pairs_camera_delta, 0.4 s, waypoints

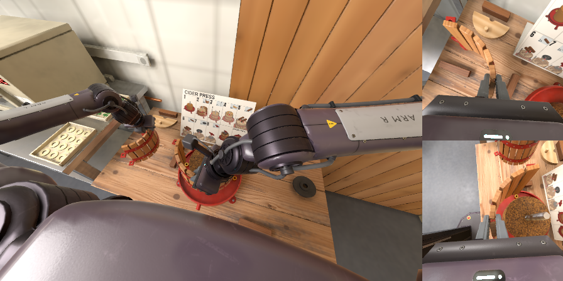R -44 106 422, -48 38 79, 31 -77 56, 12. L -301 -60 691, -2 18 98, 100 -4 3, 12. Base. Camera 1473, 0 -58 -81

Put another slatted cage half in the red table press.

R: position x=+0 y=+63 z=+84 rotation rx=+0.4 ry=-0.6 rz=-0.8 grip=-12 | L: position x=+0 y=-1 z=-1 rotation rx=+0.1 ry=-0.3 rz=+0.2 grip=-11 | base forward=+0 left=+0 turn_left=+0.0
